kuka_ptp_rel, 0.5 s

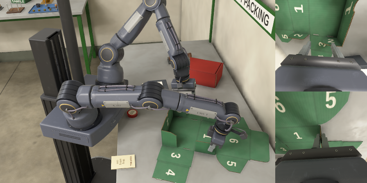R joints -8 86 0 23 -13 89 12, 629 -72 44, -26 7 -96, 1 -100 -7, 7. L joints 2 38 15 109 -53 39 -38, 471 149 110, 16 0 -99, -99 -1 -16, 70. Torso joints 552. Base. Camera 686 -1029 986, -31 77 -56, 94 33 -6

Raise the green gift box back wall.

R: PTP_REL {A1 -0.57, A2 -6.35, A3 -0.32, A4 12.13, A5 -0.58, A6 -9.30, A7 1.45}
R: GRIP(0.1)
L: GRIP(71.4)
